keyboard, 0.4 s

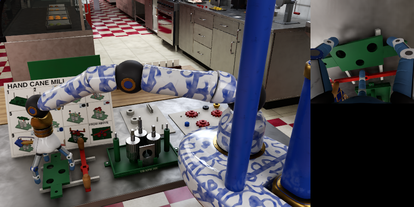R -378 653 804, 0 100 1, 43 -1 90, 121, tips 0 -67 147, 60 34 147, -60 34 147. Base. Camera 689, -1 44 90, 100 1 0

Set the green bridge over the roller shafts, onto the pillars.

> f11 x31 thumb 0 4 1 index -10 -6 0 middle 5 -2 0
